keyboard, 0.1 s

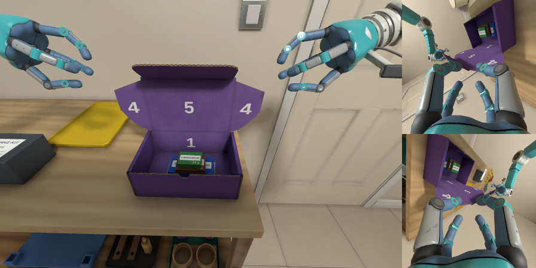R 168 89 323, -88 47 -3, -44 -81 40, 40, tips 0 -27 123, 26 0 123, 0 26 123, -26 0 123. L -227 82 323, 89 46 -2, -43 82 -38, 39, tips 0 26 123, 26 0 124, 0 -26 123, -27 0 123. Base. Head 0 36. Camera 332, 0 58 81, 100 0 0

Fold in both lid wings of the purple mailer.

R> d1 f1 w1 i5 q3 l2 ring -1 0 0 L> f1 w1 i5 e3 j2 index 1 0 0
